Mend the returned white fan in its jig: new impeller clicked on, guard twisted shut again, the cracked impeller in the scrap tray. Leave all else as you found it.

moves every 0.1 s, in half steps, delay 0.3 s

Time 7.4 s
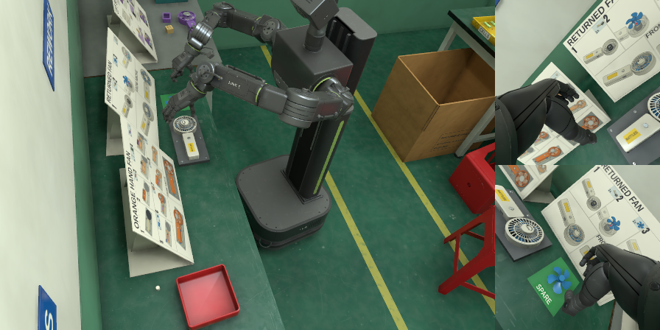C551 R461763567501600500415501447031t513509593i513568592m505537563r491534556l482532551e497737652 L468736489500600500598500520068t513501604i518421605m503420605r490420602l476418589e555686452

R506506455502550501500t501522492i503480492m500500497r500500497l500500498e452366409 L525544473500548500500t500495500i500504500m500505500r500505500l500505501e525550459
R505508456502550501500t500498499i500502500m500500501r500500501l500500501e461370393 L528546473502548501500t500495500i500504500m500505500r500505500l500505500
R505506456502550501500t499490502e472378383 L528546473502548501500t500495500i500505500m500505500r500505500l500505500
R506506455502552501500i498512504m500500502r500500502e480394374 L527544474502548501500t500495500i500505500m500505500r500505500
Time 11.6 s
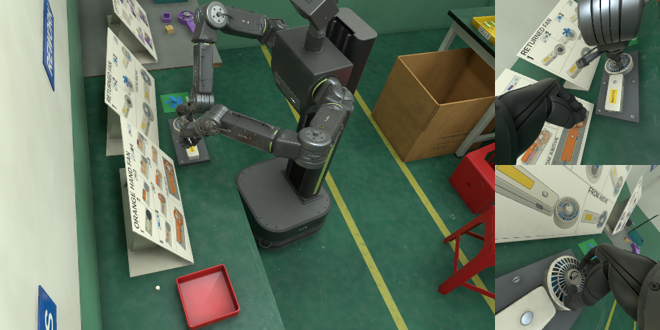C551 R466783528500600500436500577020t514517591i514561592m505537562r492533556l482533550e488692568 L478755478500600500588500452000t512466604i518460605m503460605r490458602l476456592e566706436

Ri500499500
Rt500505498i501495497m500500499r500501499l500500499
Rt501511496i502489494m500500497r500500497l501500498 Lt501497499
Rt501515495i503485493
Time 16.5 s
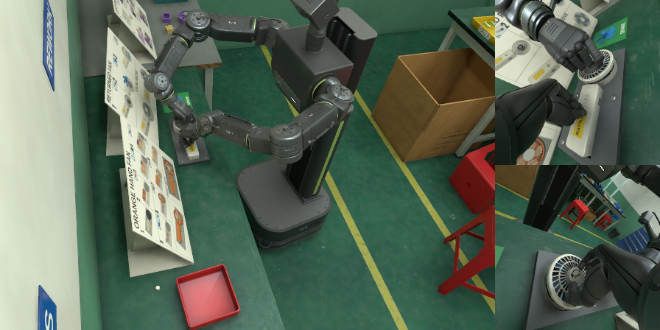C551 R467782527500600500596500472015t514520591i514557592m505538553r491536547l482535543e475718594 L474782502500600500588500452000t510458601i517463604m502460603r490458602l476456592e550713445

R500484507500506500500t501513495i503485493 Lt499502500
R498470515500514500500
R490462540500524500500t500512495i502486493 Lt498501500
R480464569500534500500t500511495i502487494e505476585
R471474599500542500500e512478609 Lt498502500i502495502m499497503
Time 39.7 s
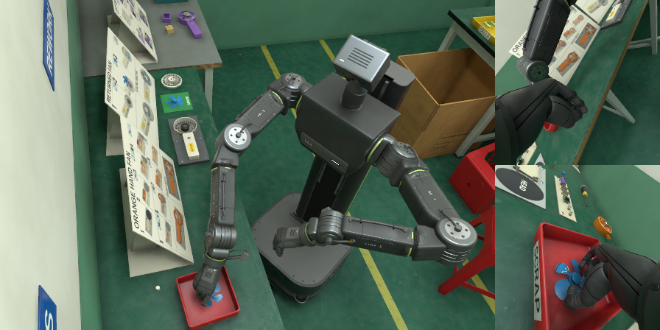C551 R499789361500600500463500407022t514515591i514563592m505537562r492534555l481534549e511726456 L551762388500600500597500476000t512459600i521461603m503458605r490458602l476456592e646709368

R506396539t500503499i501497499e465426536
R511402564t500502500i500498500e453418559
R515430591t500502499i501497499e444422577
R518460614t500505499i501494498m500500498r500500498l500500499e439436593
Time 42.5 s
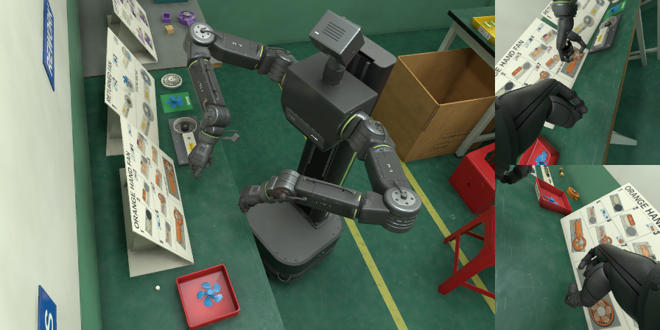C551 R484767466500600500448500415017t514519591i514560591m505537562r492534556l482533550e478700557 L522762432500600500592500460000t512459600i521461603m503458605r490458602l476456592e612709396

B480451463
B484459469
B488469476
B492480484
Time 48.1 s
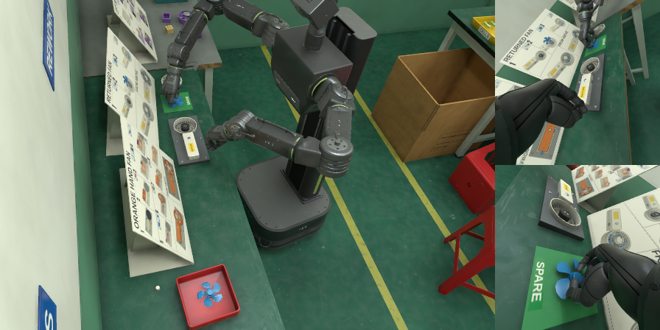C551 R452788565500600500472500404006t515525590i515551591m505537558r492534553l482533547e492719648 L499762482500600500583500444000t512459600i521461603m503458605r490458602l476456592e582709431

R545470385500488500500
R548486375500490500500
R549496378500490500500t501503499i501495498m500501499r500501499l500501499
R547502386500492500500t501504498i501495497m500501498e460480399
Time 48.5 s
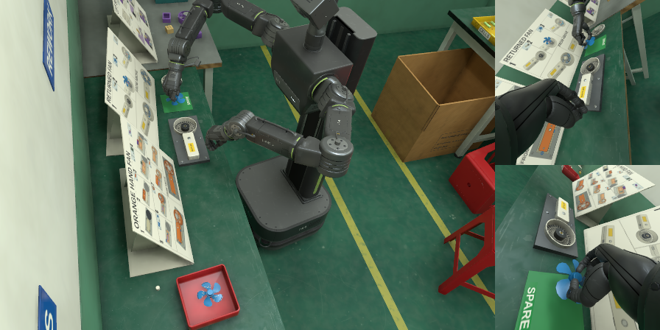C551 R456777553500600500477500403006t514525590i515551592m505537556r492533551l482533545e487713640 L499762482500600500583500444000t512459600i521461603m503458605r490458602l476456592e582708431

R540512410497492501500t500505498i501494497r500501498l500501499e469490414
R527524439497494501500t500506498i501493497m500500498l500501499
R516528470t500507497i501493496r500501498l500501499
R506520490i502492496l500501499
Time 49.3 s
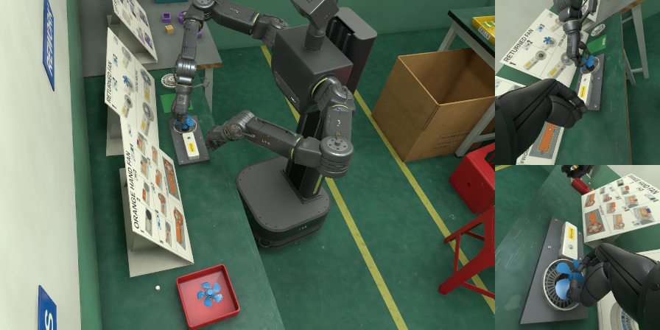C551 R466781527500600500485500401007t515525591i515551592m505537553r492535548l482535543e478711620 L499762482500600500583500444000t512459600i521461603m503458605r490458602l476456592e582708431

Rm500500502
hold
R501498503
hold
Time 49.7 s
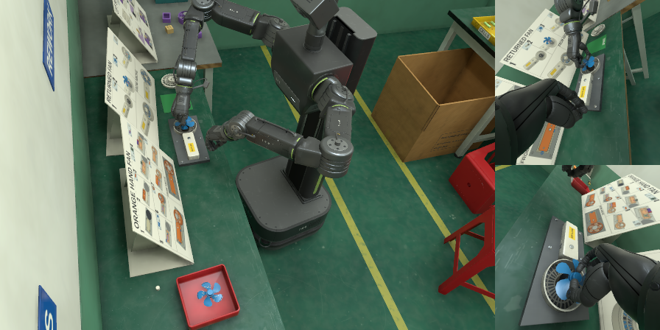C551 R466781527500600500485500401007t515525591i516551591m505537555r492535548l481534544e478711619 L499762482500600500583500444000t512459600i521461603m503458605r490458602l476456592e582708431

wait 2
R502502501
R502506501
R503510502
R503514502
R503514502
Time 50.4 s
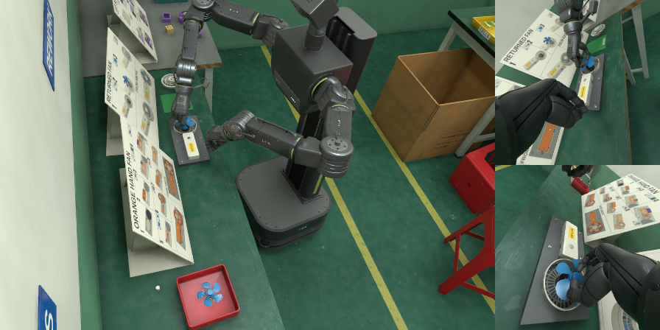C551 R466781527500600500485500401007t515525591i516551591m505537555r492535549l481534544e478711620 L499762482500600500583500444000t512459600i521461603m503458605r490458602l476456592e582708431

R502514501
R502512501
R502514501
R502514501
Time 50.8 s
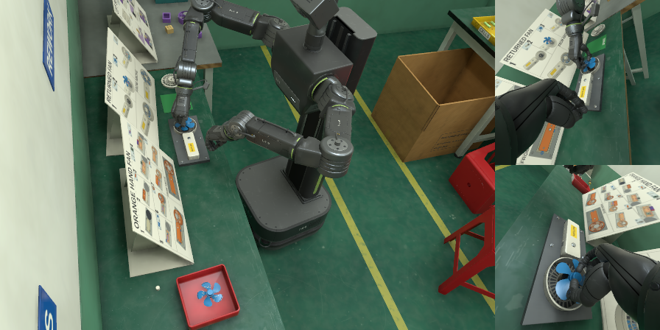C551 R466784527500600500485500401007t515525591i516551591m505537555r492535549l481534544e478713619 L499762482500600500583500444000t512459600i521461603m503458605r490458602l476456592e582708431

R502514501
R502518501t501504499i500496499
R502520501t501504499i500495499m500500499
R502522501t501505499i500494499r500501499l501500499
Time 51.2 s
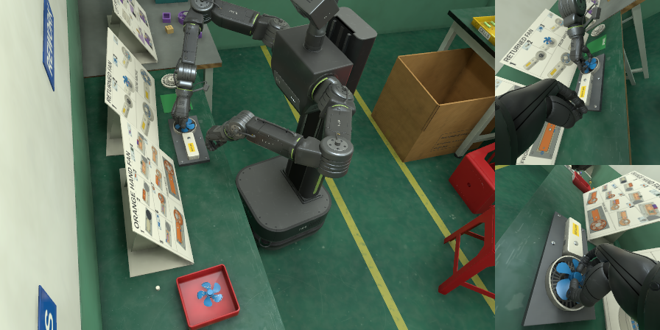C551 R466785527500600500485500401007t515525590i516551591m505537555r492535549l481534544e477714619 L500762482500600500583500444000t512459600i521461603m503458605r490458602l476456592e582708431

Rt501506498i501493498m500500498
Ri501492498l500501499
Rt501507498
hold
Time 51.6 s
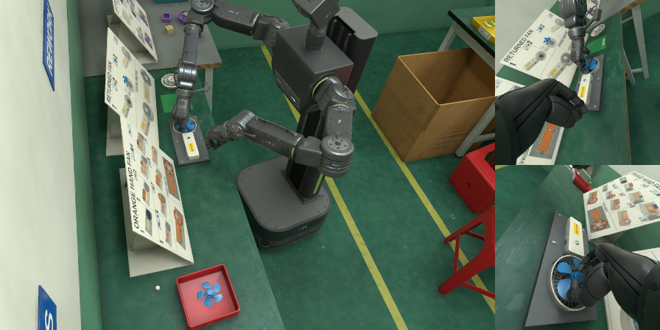C551 R466786527499600499485499401007t514525589i515551591m505537554r492536548l482534544e477714619 L500762482500600500583500444000t512459600i521461603m503458605r490458602l476456592e582708431

Rr500500499
R500518500
R500510500
R500504500t501505499i501494499
R500502500t500502500i500498500
R500500500t500499500i500501500
R502500501t500498500i500502500
R501496503500498500500t500497500i500503500
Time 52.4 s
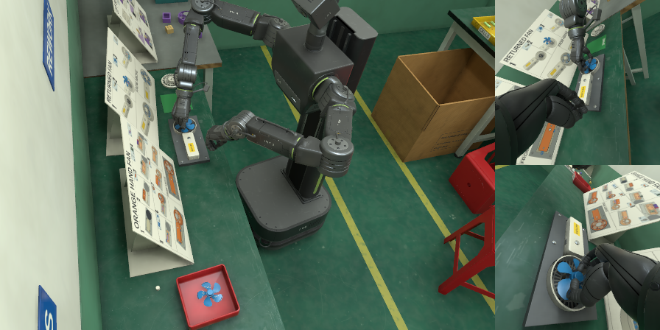C551 R466786527500600499485499401007t515525590i515551591m505537553r492536547l481535543e477714619 L500762482500600500583500444000t512459600i521461603m503458605r490458602l476456592e582709431

R500478507500496500500t499497500
R497460517500494500500t499494501i499507500m500500501r500500501l500500501
R488448548500492500500t498490501i498512501m500499505r500500503l500500502e518482548
R479448583500488500500t499492501m500500505r500497504l500499503
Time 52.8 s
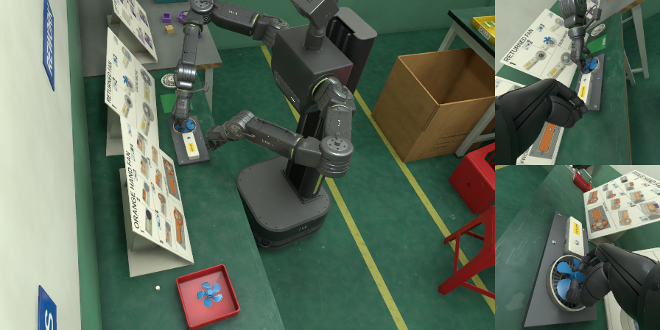C551 R466786527500600500485500401010t515522589i515553591m505537553r492536547l481535543e477714619 L499762482500600500583500444000t512459600i521461603m503458605r490458602l476456592e582709431

R469462612500486500500m500500505r500498505l501498505
R464480627500484500500m500500505r500499502
R462494635501484498500i500501500r500500502l500499502
R460498639501484498500r500500502l500500501e553528587
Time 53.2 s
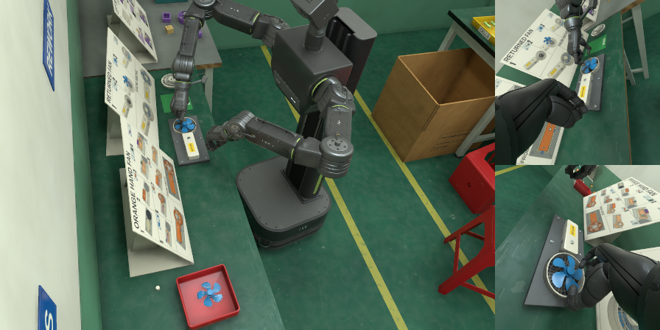C551 R463778536499600500490500400025t513513591i513565591m505537558r492534550l481535545e482712631 L500762482500600500583500444000t512459600i521461603m503458605r490458602l476456592e582709431

R459500641501484498500l500500501e551524575
R460500639500484500500r500500502e550520565
R460500639502484501500
R461500640502484501500l501500501
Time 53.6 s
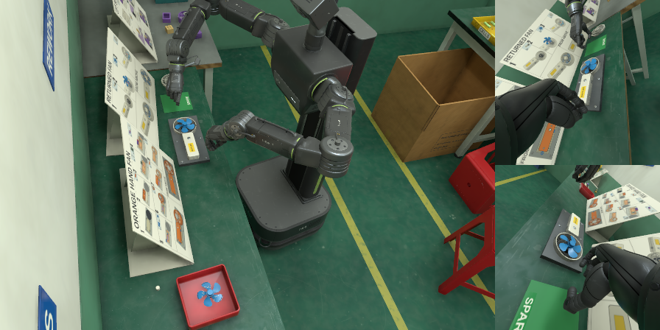C551 R457776558500600499499499400026t513512591i513566592m505537562r492534554l482533549e491717647 L499762482500600500583500444000t512459600i521461603m503458605r490458602l476456592e582709431

R461498637503484499500
R462502631501486498500
R472512602501488498500
R483522569502490501500
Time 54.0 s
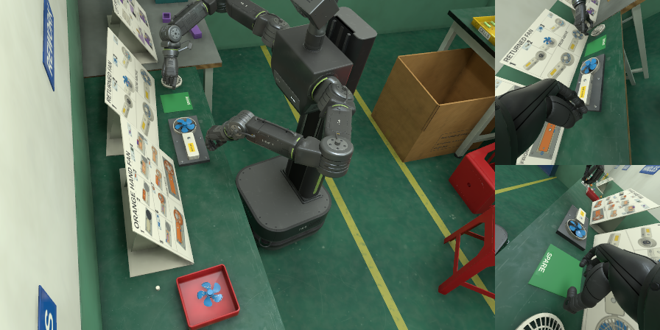C551 R450776581499600499508499400026t513512591i513566592m505537562r492534555l482533550e499720656 L499762482500600500583500444000t512459600i521461603m503458605r490458602l476456592e582709431

R492520537
hold
hold
hold
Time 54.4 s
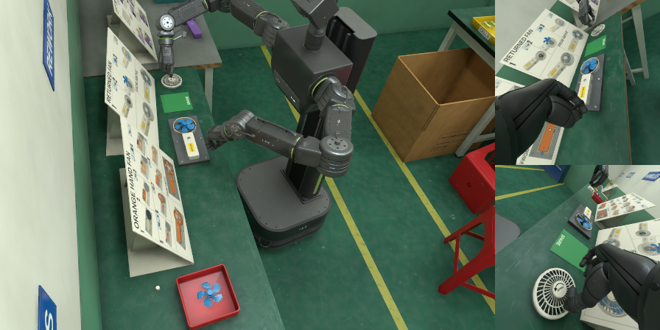C551 R445779597500600499515499401026t513512591i513566592m505537562r492534555l483533550e501722658 L499762482500600500583500444000t512459600i521461603m503458605r490458602l476456592e582709431

hold
hold
hold
R502498497
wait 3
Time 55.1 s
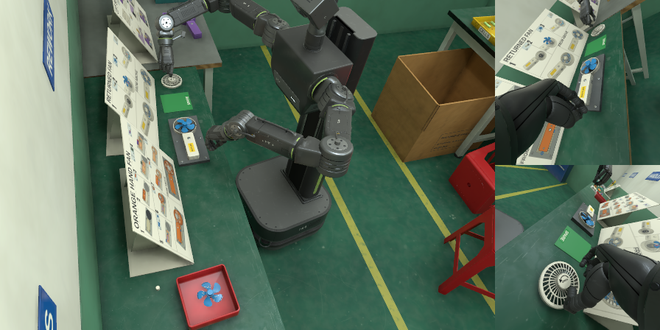C551 R445780598499600500516500401026t513512591i513566592m505537562r492534555l483533550e501722658 L499762482500600500583500444000t512459600i521461603m503458605r490458602l476456592e582708431

hold
R505516499
R507532500501500498500 Lt495506502
R507546500
R504550500t500503500i500497500
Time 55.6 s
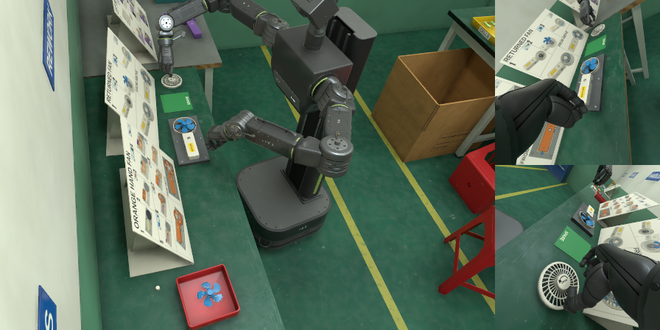C551 R445780598499600500516500401026t513512591i513566592m505537562r492534555l483533550e501722657 L499762482500600500583500444000t512459600i521461603m503458605r490458602l476456592e582708431

R503540499t501505500i501495500
R503526499i501495500
R503514499i501495500
Ri500495500
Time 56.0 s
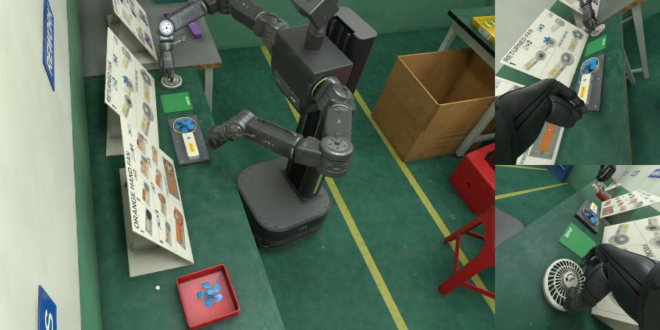C551 R445786598500600500516500401026t513513591i513566592m505537562r492534555l483533550e500723657 L499762482500600500583500444000t512460600i521461603m503458605r490458602l476456592e582708431

Rt499496500i500495500
Ri500495500
Rt500502499i500498499
Rt501508499i501496498m500500498r500500499l500500499
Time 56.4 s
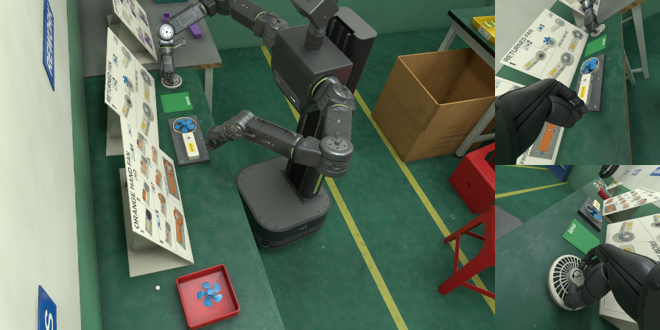C551 R445790598500600500516500401018t514517591i514559592m505537562r492534555l483533550e499724656 L499762482500600500583500444000t512460600i521461603m503458605r490458602l476456592e582708431

Rt501512497i501493496m500500497r500500497l500500498
Ri502491496
R503488499500498500500t501510497i502490496m500500497l500500498
R502470497500492500500r500500498l500500498
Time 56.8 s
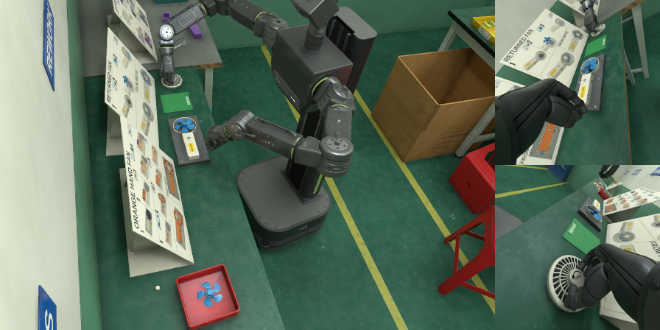C551 R445790598500600500516500401016t514518590i515556591m505537561r492534555l482533549e499724656 L499762482500600500583500444000t512460600i521461603m503458605r490458602l476456592e582708431

R506448485500480500500t500509497i501489495m500500497r500500498e491482492 Le497502501
R512426468500468500500r500500498l500500498
R520424440500460500500
R529440412500456500500i502489495m500500498r500500498l500501498
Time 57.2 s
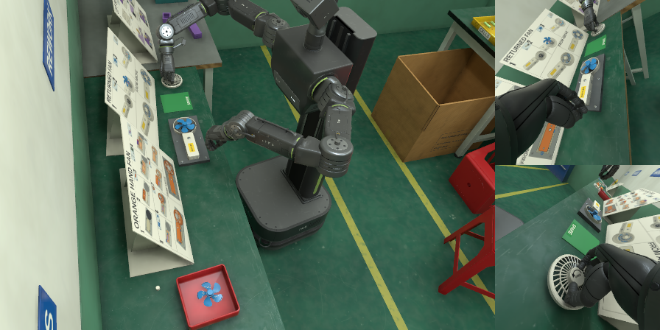C551 R445787597500600500518500402015t514519591i515557592m505537558r492534552l482533547e499723656 L499762482500600500583500444000t512460600i521461603m503458605r490458602l476456592e582709431

R536464389500454500500
R541482376500454500500e442480426
R543494369498456499500m500501498r499501499l500501498
R543496369498456499500 Lt496506502
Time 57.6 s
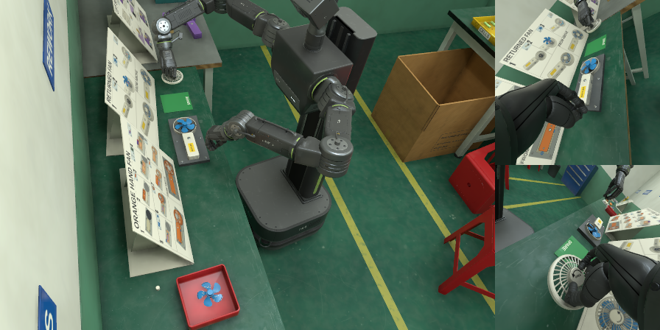C551 R448776587500600500540500408015t514520591i514557592m505537555r492534549l482534545e493720650 L499762482500600500583500444000t512460600i521461603m503458605r490458602l476456592e582709431

R544498368498458499500
R544498368500456500500r500501499e449494391
R544498368500456500500e454496382
R544498368500456500500e460496372
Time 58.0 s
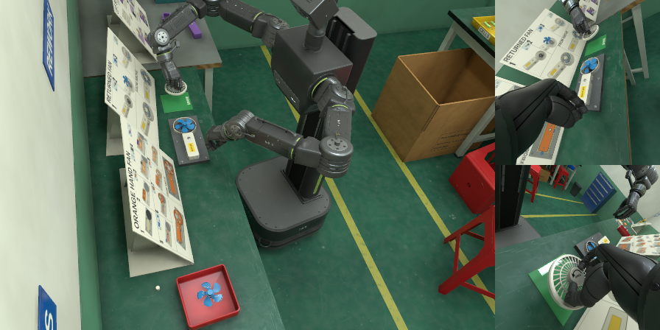C551 R455775565500600500562500422015t514520591i514557592m505538553r491534548l482535543e483718635 L499762482500600500583500444000t512460600i521461603m503458605r490458602l476456592e582709431

R542500374497458501500e469502375
R539502379497460501500e478508373
R532512403497466501500e486512387
R524524435500472500500
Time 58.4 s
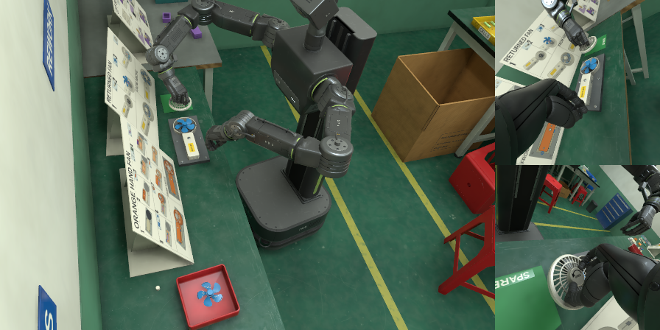C551 R462775543500600501580500440015t514520591i514557592m505538553r492535547l482535543e476717615 L499762482500600500583500444000t512460600i521461603m503458605r490458602l476456592e582709431

R515528467499482502500
hold
hold
hold
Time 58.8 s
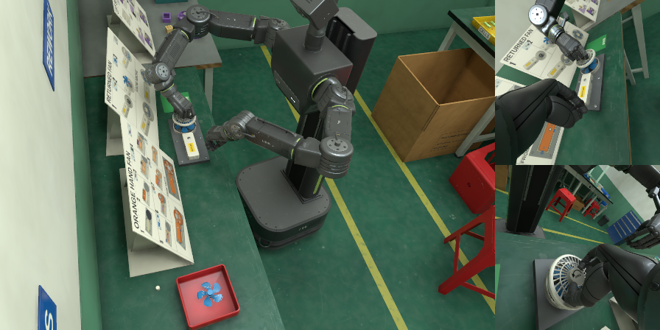C551 R466778528500600501590500457015t514520591i514557592m505538553r492535547l482535543e474719600 L500762482500600500583500444000t512460600i521461603m503458605r490458602l476456592e582709431

hold
Rt498509496r500501499
hold
R501500503
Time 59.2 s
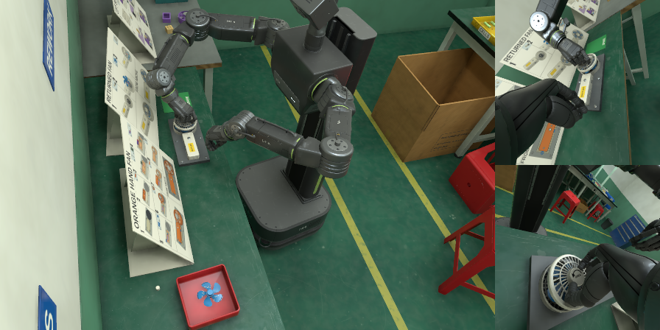C551 R467780527500600500591500459015t514520591i514557592m505538553r492535547l482535543e474719599 L500762482500600500583500444000t512460600i521461603m503458605r490458602l476456592e582709431

R500500504
hold
R501498503
hold
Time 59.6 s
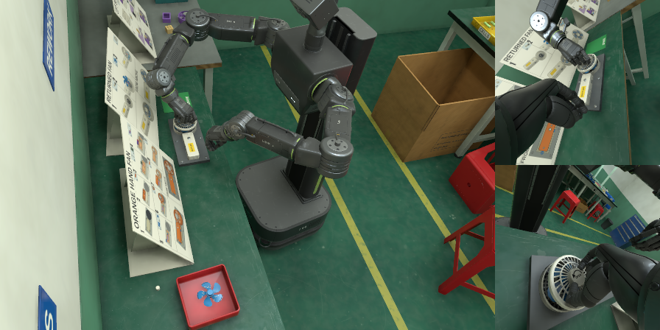C551 R467780527500600500591500459015t512520591i514557592m505538553r492536547l482535542e474720599 L500762482500600500583500444000t512460600i521461603m503458605r490458602l476456592e582709431

hold
R502500501
R501504503
R501508503
R501512503
R501512503
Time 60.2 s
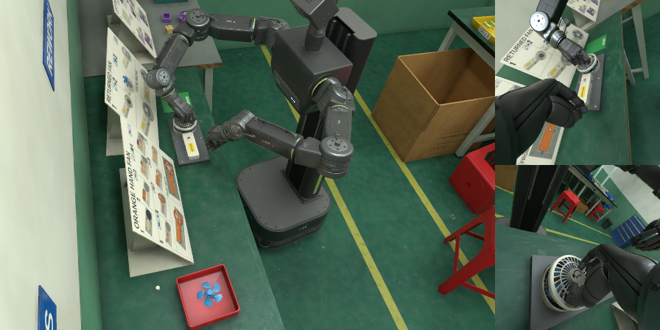C551 R467780527500600500591500459015t512520591i514557592m505538553r492536547l482535542e474720599 L500762482500600500583500444000t512460600i521461603m503458605r490458602l476456592e582709431

R502512501
R502512501
R502510501
R501508503
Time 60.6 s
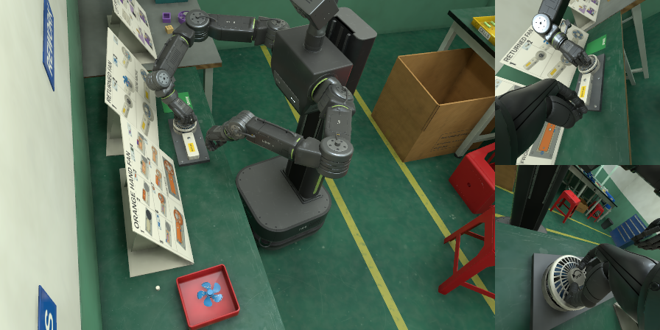C551 R467782527500600500591500459015t512520591i514557592m505538553r492536547l482535542e474721599 L499762482500600500583500444000t512460600i521461603m503458605r490458602l476456592e582709431

Rt501508497i503488494
R502502501
Ri502489495
hold
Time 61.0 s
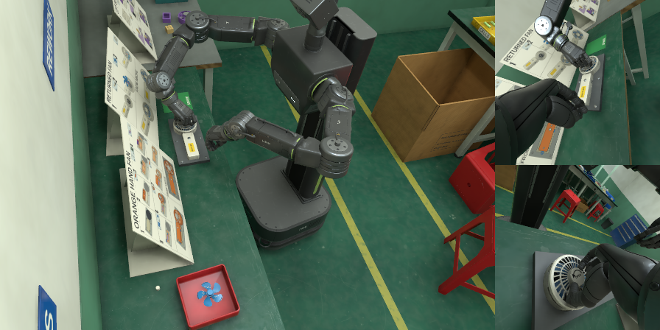C551 R466784527500600500591500459015t512520591i515557592m505538553r492536547l482535542e474722599 L500762482500600500583500444000t512460600i521461603m503458605r490458602l476456592e582709431

hold
R502500501500518500500t501512495i502485493
R502500501500542500500t501513495
R501502503500580500500e504482563
R501502503500612500500
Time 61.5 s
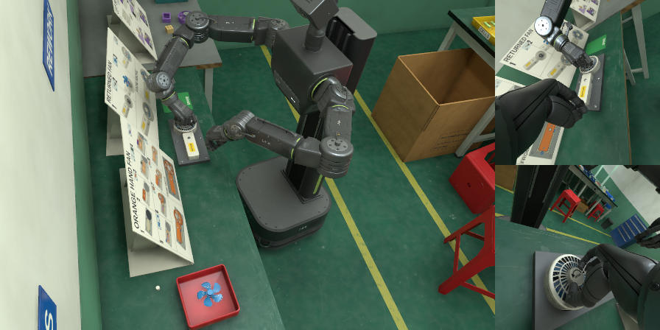C551 R467784527500600500590500457015t513520591i516557592m505538553r492536547l482535542e474722599 L500762482500600500583500444000t512460600i521461603m503458605r490458602l476456592e582709431

R500502504500632500500
R501502503498638499500e517426561
R503502502496616500500
R503500502496588500500
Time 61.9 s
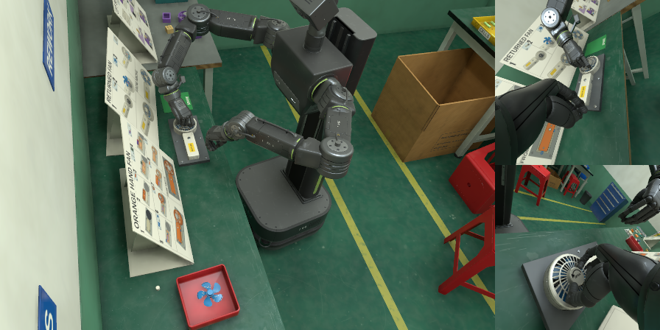C551 R466784527499600502554502416015t513520591i517557592m505538553r492536547l482535542e475717611 L500762482500600500583500444000t512460600i521461603m503458605r490458602l476456592e582709431

R506500501497566498500e519404465
R503500502498558499500e523400442
R505502503500556500500e520420447
R510504503501568498500e500500500
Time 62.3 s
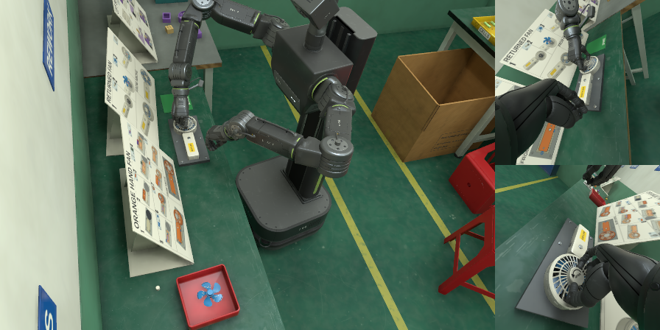C551 R466784527500600500499500400015t513520591i517557592m505538553r492536547l482535542e478703613 L499762482500600500583500444000t512460600i521461603m503458605r490458602l476456592e582709431

R508504502501590498500e480582542
R502502504497616501500t504514494e473610538
R500500504498634503500
R501500503497642505500e481550442
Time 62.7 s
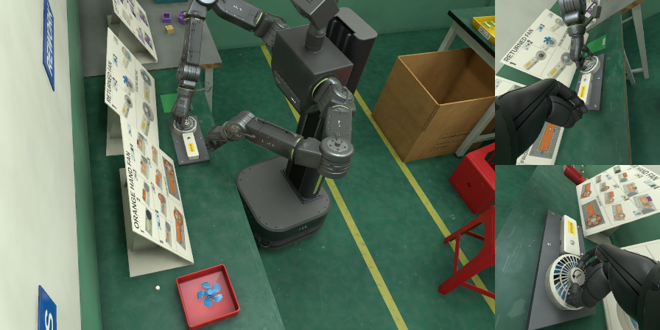C551 R467784527501600502462502407015t509520591i516557591m505538553r492536547l482535542e479698611 L499762482500600500583500444000t512460600i521461603m503458605r490458602l476456592e582709431

R502502501498644503500e491506390
R504502500501642503500e505460361
R504502500502636501500e526428343
R504500500503624502500e540428347
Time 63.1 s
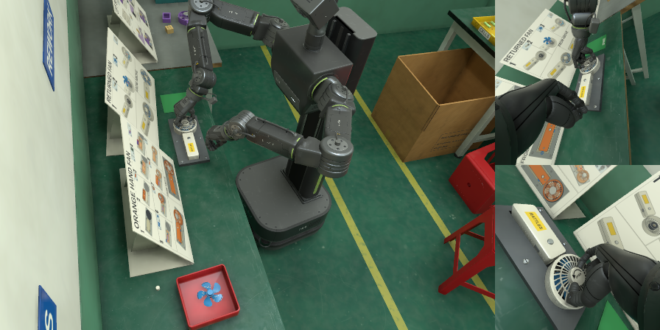C551 R466784528501600500408501461015t512520591i517558592m505538553r492536547l482535542e476709606 L500762482500600500583500444000t512460600i521461603m503458605r490458602l476456592e582709431

R503500502503606502500e544442370
R503500502503584502500t501513495e540460401
R502500501502566501500e531478428
R502500501502552501500
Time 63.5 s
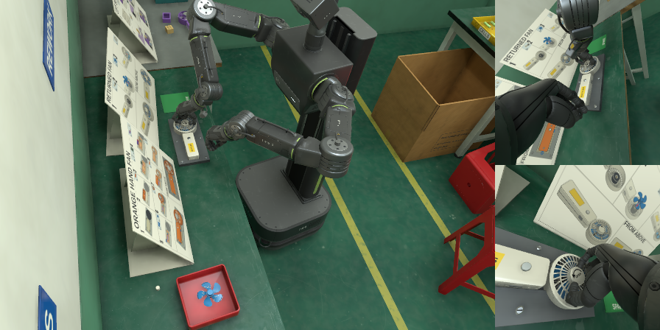C551 R466784528501600499405501532015t512520591i517558592m505538553r492536547l482535542e481697583 L500762482500600500583500444000t512460600i521461603m503458605r490458602l476456592e582709431

R503500502500542500500e520492458
R503500502500534500500
R503500502500532500500e512500472
R503500502500530500500e510502476
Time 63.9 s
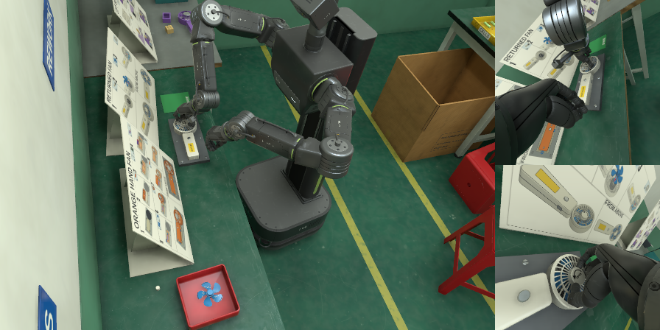C551 R466784528500600500421500561014t510521591i517558592m505538553r492536547l482535542e485694573 L500762482500600500583500444000t512460600i521461603m503458605r490458602l476456592e582709431

R503500502500530500500e514498473
R503500502500530500500e514498473
R503500502500532500500
R503500502500526500500
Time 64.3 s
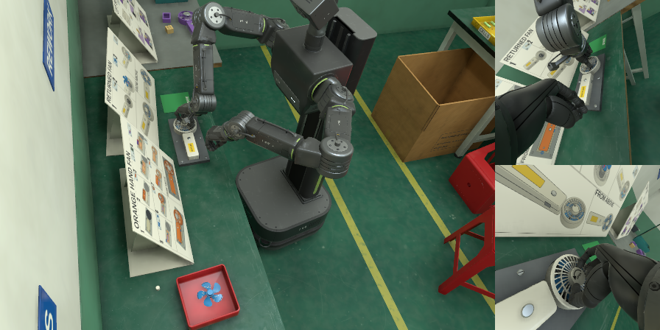C551 R466784527500600500433500574014t509521590i518557592m505538553r492536547l482535542e487693569 L499762482500600500583500444000t512460600i521461603m503458605r490458602l476456592e582709431

R505500503500518500500
hold
hold
hold
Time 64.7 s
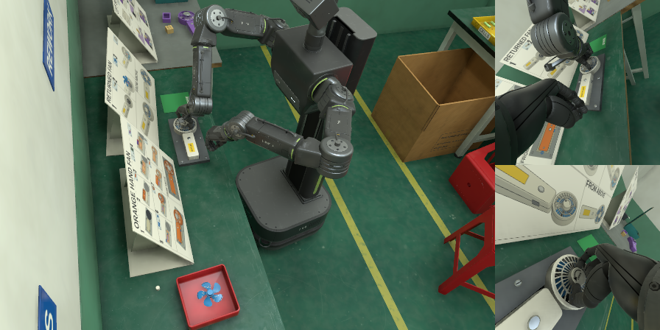C551 R466784527500600500444500583014t508521590i518557592m505538553r492536547l482535542e488694566 L499762482500600500583500444000t512460600i521461603m503458605r490458602l476456592e582709431

R501498503500500500500
hold
Rt507512495i499485492
hold
R501498503500500500500
hold
